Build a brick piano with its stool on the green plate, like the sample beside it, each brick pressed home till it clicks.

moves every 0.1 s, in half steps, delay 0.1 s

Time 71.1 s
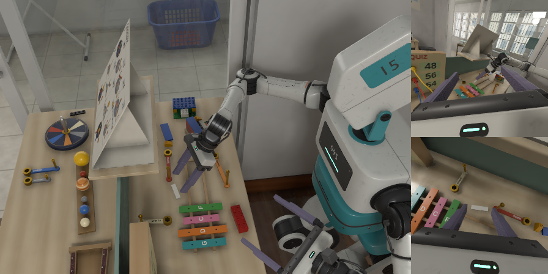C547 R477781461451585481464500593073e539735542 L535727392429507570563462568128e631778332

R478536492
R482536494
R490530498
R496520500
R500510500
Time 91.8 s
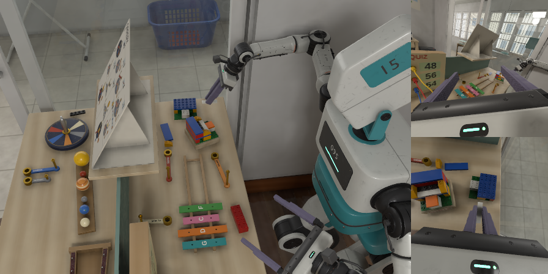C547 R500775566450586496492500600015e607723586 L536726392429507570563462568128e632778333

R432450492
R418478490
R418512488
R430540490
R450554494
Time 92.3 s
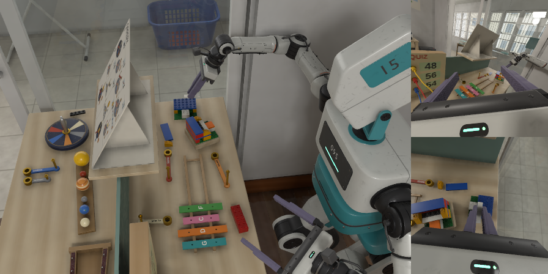C547 R482771564451587495491501600015e589725584 L535727392428507570563462568128e632778333

R472554498
R488538500
R496520500
hold
hold
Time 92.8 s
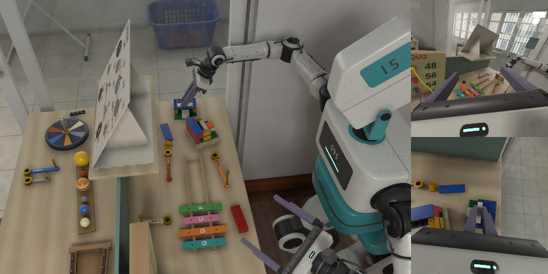C547 R477781563450586496492500600015e584727582 L535727392429507570563462568128e632778333

hold
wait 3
R500504500
R500508500
R500510500
R500506500
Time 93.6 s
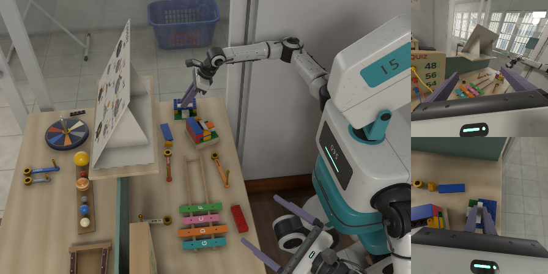C547 R477782563450586496492500600015e584728582 L535727392429507570563462568128e632778333

R500506500
R500506500
R502512500
R504518500500500498500
hold
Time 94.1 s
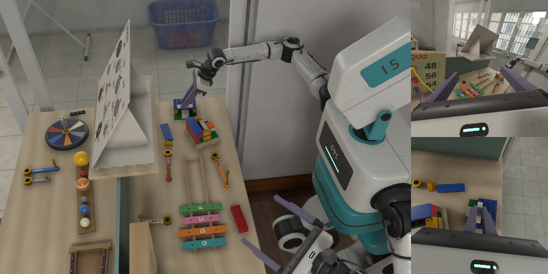C547 R476783563449586496492500600015e584728583 L536726392429507570563462568128e632778333

R504518500
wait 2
R502508500
R502502500500500498511
R500500500
hold
R500500500
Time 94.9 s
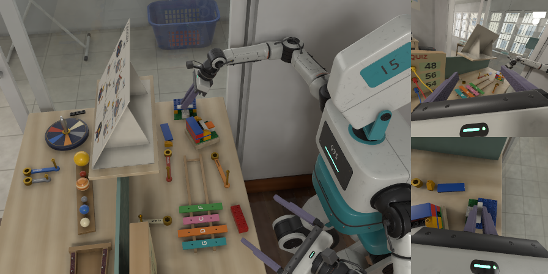C547 R477784563449586496492500600015e584728582 L535727392429507570563462568128e632778333

hold
hold
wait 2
R502488500
R504476500
R502480500
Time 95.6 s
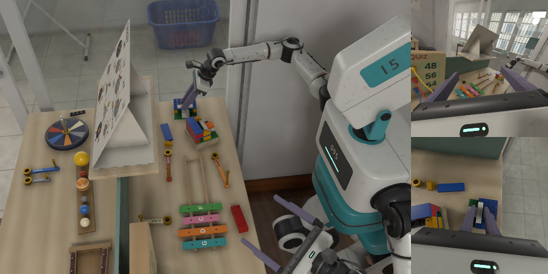C547 R477783563450586496492500600026e584728582 L535727392429507570563462568128e632778333

R498494500500500500474
R496502500
R496502500
hold
R498502500500500498500
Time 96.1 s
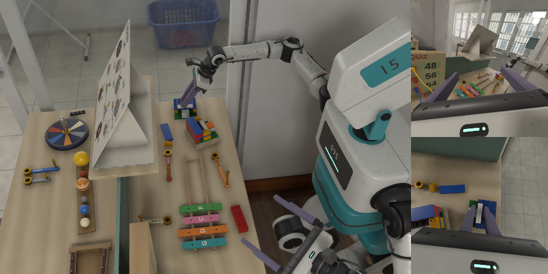C547 R476780563450586496492500600026e583727582 L535727392429507570563462568128e632778333

R498512500
R500522498
R504526500500500498500
R506530500500500496500
R506530500
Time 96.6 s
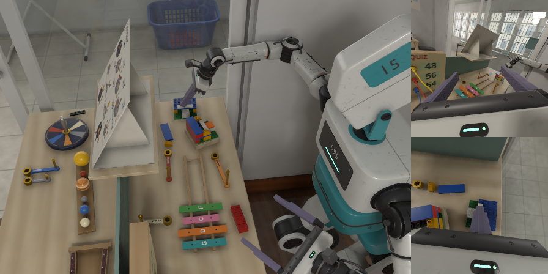C547 R476782563450586496492500600000e583728582 L536726392429507570563462568128e632778333

R508530500
hold
hold
R504510500500500494500
R500490500500500496500
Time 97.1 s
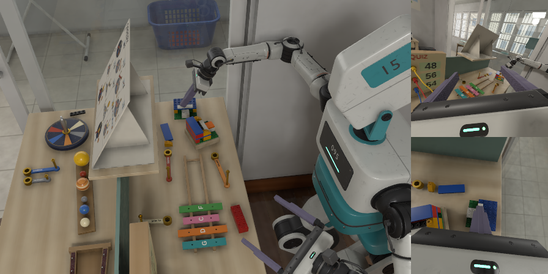C547 R476782563450586496492500600000e583728582 L536727392429507570563462568128e632778333

R496474496
R494458490
R492446474
R488436456500500502528
R482442434
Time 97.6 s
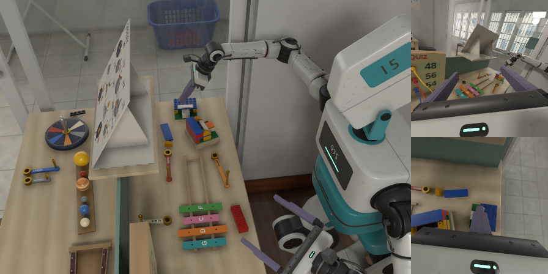C547 R474770557450586496492500600000e579727581 L535726392429507570563462568128e632778333

R478458420500502502500e452492478 Le500500498
R474476406
R472492400500502502500
R472510402
R474524408500500502500
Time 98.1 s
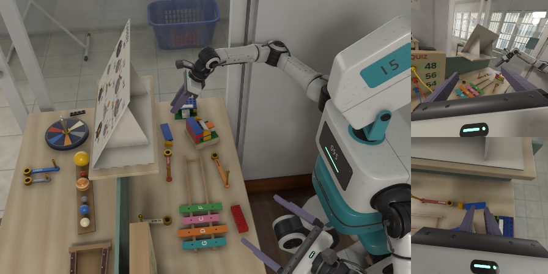C547 R467765532449586497493500600028e564727572 L535726392429507570563462568128e632778332

R478540420
R482552434498502502500
R488548456498502502500
R494534474
R498518488
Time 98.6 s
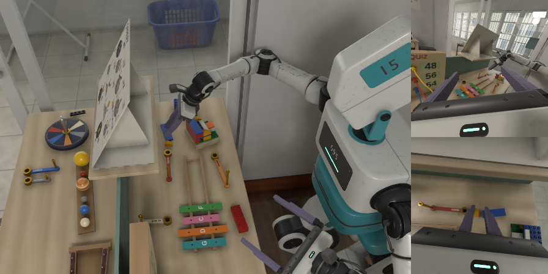C547 R463776517447585497494500600028e556730566 L535727392429507570563462568128e632778332

hold
hold
hold
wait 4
R500518500500498500500
R500538500500496500500
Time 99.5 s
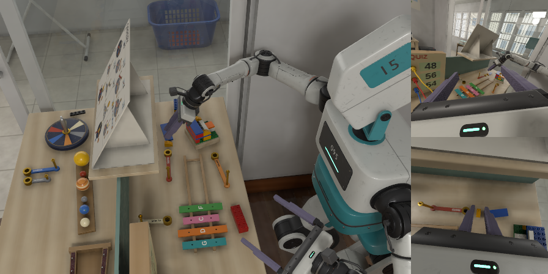C547 R463777516447585497494500600028e556732566 L535727392429507570563462568128e632778332

R500552500500494500500e508512506
R500552500500494502500e508510506
R500540500e506510504
R500522500e498504498
hold
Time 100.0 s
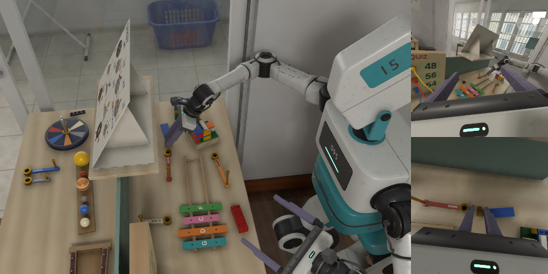C547 R463789516447585495490500600028e557734567 L535727392429507570563462568128e632778332

hold
hold
R500500500500500500472
hold
hold
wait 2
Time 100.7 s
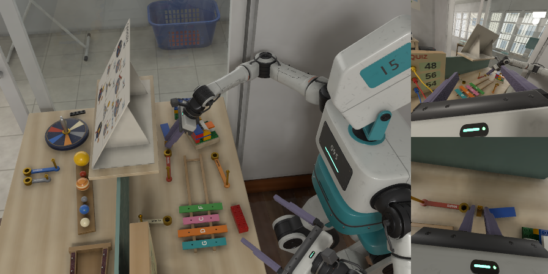C547 R463790516447585495490500600015e557734567 L535727392429507570563462568128e632778332

hold
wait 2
R500484502
R502466504
R504444514
R506426526
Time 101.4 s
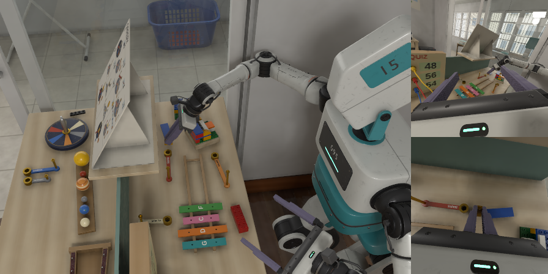C547 R463785517447585495490500600014e558732568 L535727392429507570563462568128e632778332

R510418542
R514424554
R516442570
R518460582
R520480594500502500500
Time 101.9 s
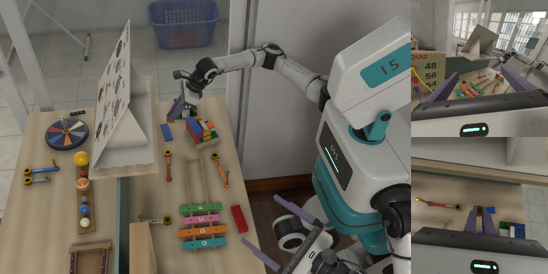C547 R467766532447585495490500599014e566727574 L535727392429507570563462568128e632778332

R522494600
R524504602
R524510600
R522522594500502500500
R520536586
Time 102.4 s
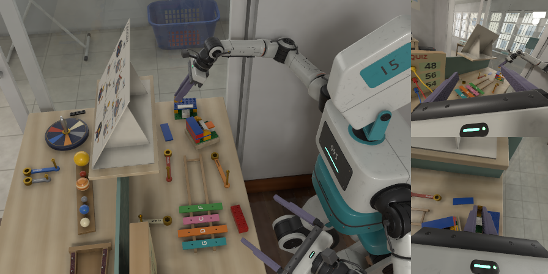C547 R473766559447584495491500600014e581727581 L535727392429507570563462568128e632778332

R516550570
R512552552
R508540530
R504524514
hold
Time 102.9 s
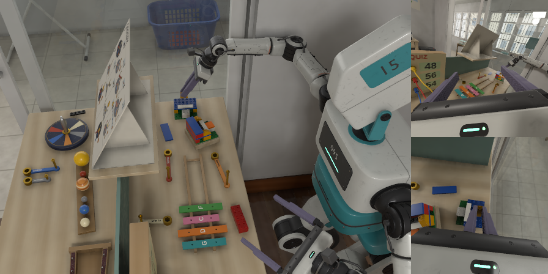C547 R477777573447585495491500600014e587727584 L535727392429507570563462568128e632778332

R500502502
hold
hold
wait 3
R502508498
R502516498
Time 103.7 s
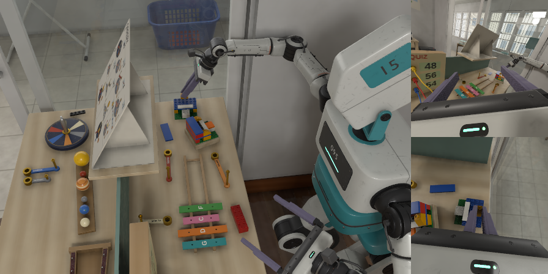C547 R477778574447585495492500600014e587727584 L535727392429507570563462568128e632778332

R502516500
R500510500
hold
R500502498
hold
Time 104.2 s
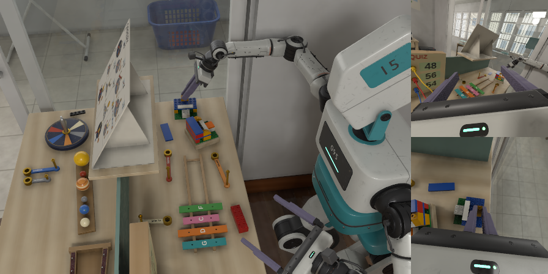C547 R477781574447585495492500600014e587727584 L535727392429507570563462568128e632778332

hold
R500502500500500498512
hold
R500502500500500500500
hold
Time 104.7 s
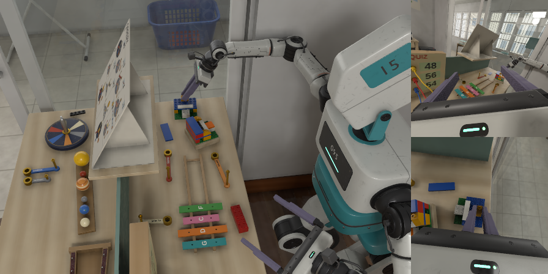C547 R477781573447585495492500600026e587727584 L535727392429507570563462568128e632778332

hold
hold
R500480500
R500464500
R498462496
R494468490500498500500
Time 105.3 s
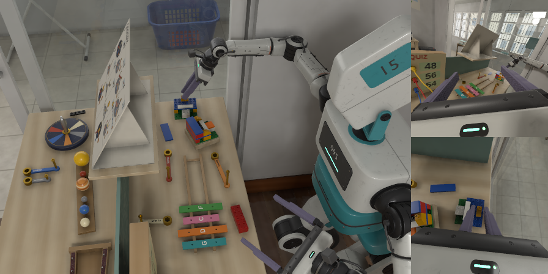C547 R477776573447585496492500600026e587727583 L535727392429507570563462568128e632778332

R488460474500496500500
R480452456500494500540
R470460436500490500540
R464472422500486500540e450498482
R460486412500486502540e448496478
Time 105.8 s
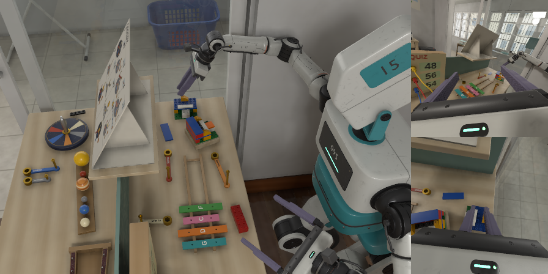C547 R472766562447585492485500599043e577727580 L535727392429507570563462568128e632778333

R460500410500486502540e450502476
R462518416500486502540e452506476
R466534424500488502525
R474550438500490500500
R480560452500494500500
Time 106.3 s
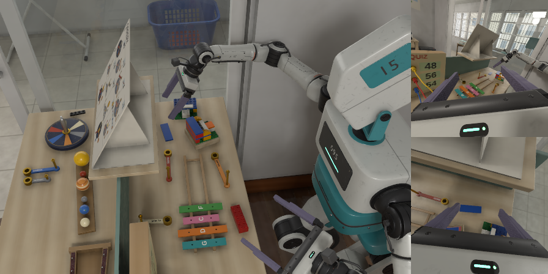C547 R462768541448584486474500597118e567728574 L535727392429507570563462568128e632778332

R486550470498496502500
R492534482498496502500
R496516492
hold
hold
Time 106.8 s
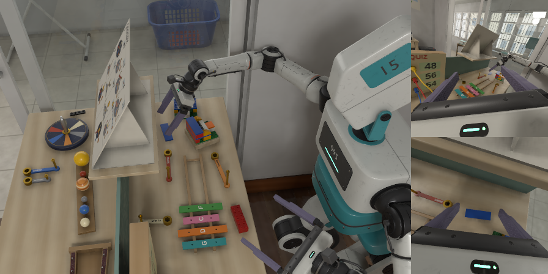C547 R459779533448584483470500595118e563731572 L535727392429507570563462568128e632778332

hold
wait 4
R502520500
R502542500
R500554502
R500552502
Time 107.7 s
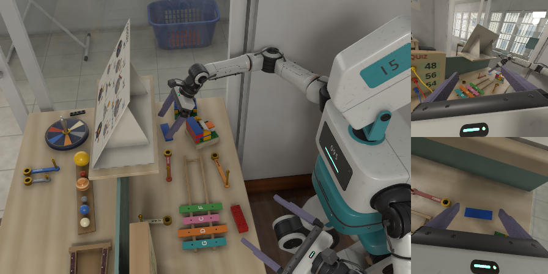C547 R459787533448584483470500595118e564733572 L535727392429507570563462568128e632778332

R500538500
R500520500
R500508500
R500504500500500500460
R500504500500500498460
R500504500502500498460
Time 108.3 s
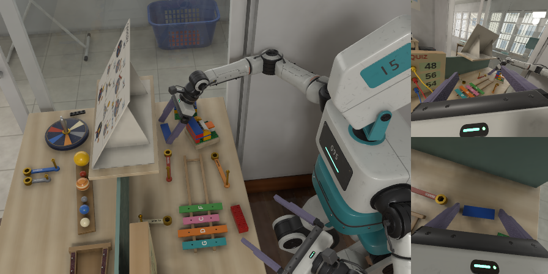C547 R459792533448584483470500595118e564734572 L536727392429507570563462568128e632778332

hold
R500504504500502500460
R500504504500502500490
R502504502500500500490
R502504502500500500490
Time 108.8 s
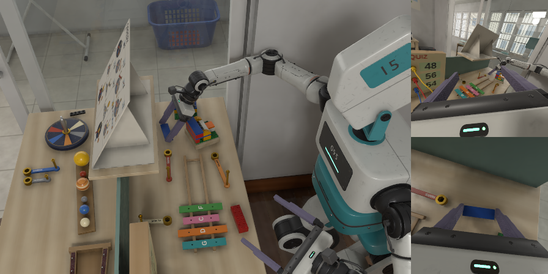C547 R459792533448584484470500595094e564734572 L536727392429507570563462568128e632778332

hold
hold
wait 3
R500490500
R502470498
R504440490
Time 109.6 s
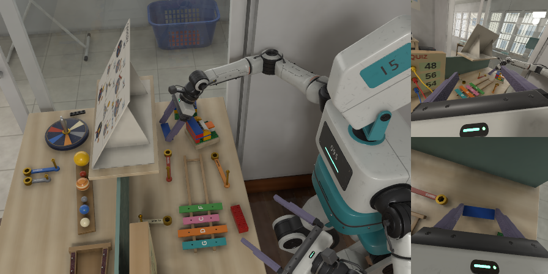C547 R459789533448584484470500595094e564734572 L535727392429507570563462568128e632778332

R510420482
R520414468
R528416456
R534432442e492476496
R540452430
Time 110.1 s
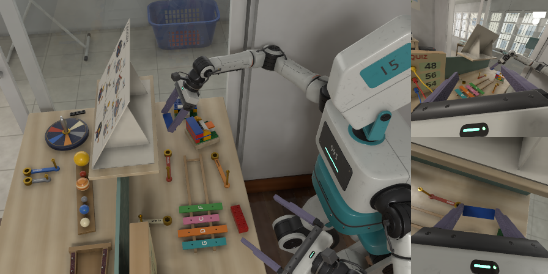C547 R465767523447584484471500596094e563728572 L535726392429507570563462568128e632778332

R548476420
R552494412
R554500408
R554500408500502498500
R556500408
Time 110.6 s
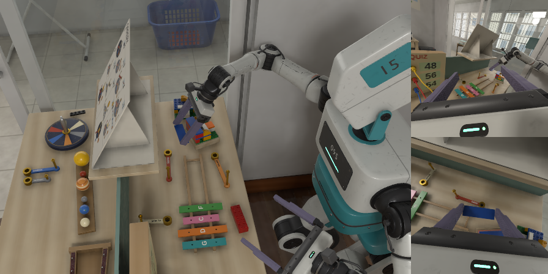C547 R478764502447584484471500596094e560727569 L535727392429507570563462568128e632778332

R556502408e462494466
R554502408e460492458
R554500408e456492452
R554500408e454494446
R556500408e452492434
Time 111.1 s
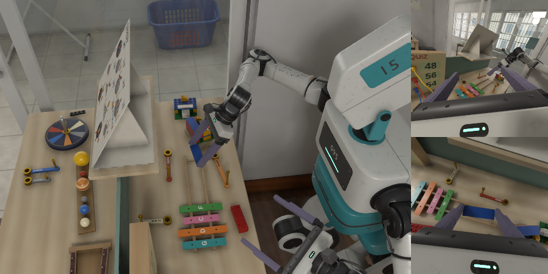C547 R494764474448584485472500596094e546725555 L535727392429507570563462568128e632778332

R556500408498502500500e452492424
R554500408e456490420
R554504410
R554506412
R550518416
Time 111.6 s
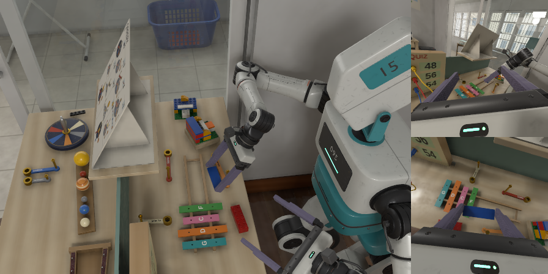C547 R510765449447584485473500596094e535723532 L535727392429507570563462568128e631778332

R546536422500500500500
R540556430
R536566442
R526562458
R518552472
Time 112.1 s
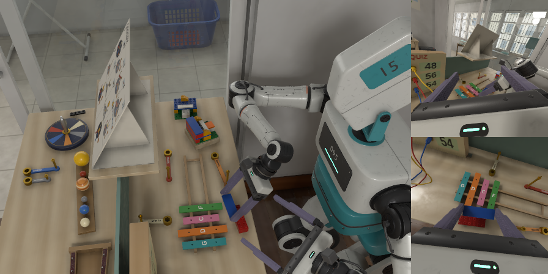C547 R520779432447584486473500596094e531729512 L535727392429507570563462568128e631779332

R510536484
R504518494
R500508500
hold
hold
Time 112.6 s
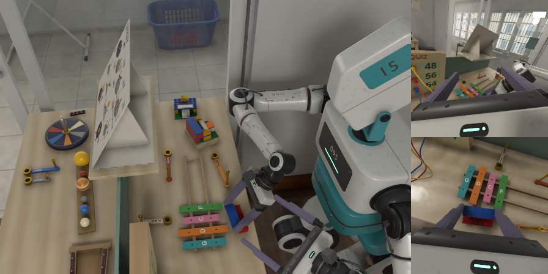C547 R521785430447584485473500596094e531732510 L535727392429507570563462568128e631779332

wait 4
R510500504500502500500
R520500506
R526502506
R524502506
R514502504
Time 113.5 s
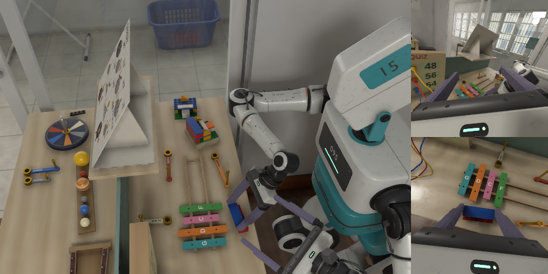C547 R525785431447584485474500596094e531733510 L535727392429507570563462568128e631779332

hold
R500500500
hold
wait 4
R500502500
R500504500
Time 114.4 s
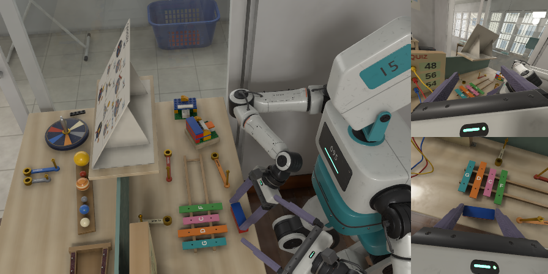C547 R526785431447584485474500596094e531733509 L535727392429507570563462568128e631779332

R502506500
R502506500
R500506500
R500506500
R502514500
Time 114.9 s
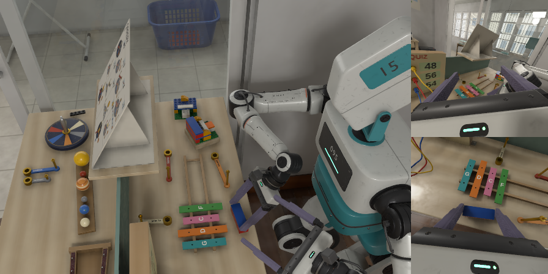C547 R527786431447584485474500596094e531733509 L535727392429507570563462568128e631779332

R504524502500502498500
R504526502
hold
R504526502502500494500
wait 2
R502514502502500496500
R500504500502500496510
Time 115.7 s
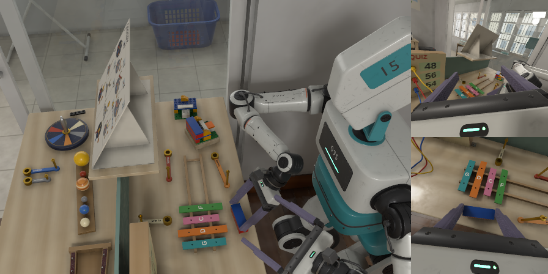C547 R527786431446583485474500596094e531734509 L536727392429507570563462568128e631779332

R500502500
hold
R500500500
hold
hold
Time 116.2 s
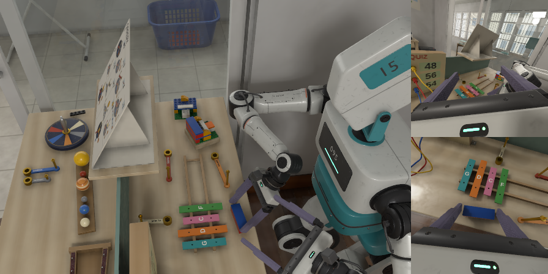C547 R527786431447584486474500596104e531734509 L535726392429507570563462568128e631779332

hold
R502490500
R502480502
R500484500
R496494500500500500460
R496500500500500500460
